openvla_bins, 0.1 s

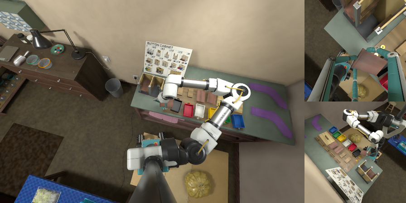R 56 2 923, -15 19 97, 99 3 15, 55, tips 0 1 197, 44 24 200, -44 24 200. Base. Camera 1028, 0 -35 -94

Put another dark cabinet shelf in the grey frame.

118 137 133 137 122 102 58 128 128 128 128 128 128 128 128 128 128 128 128
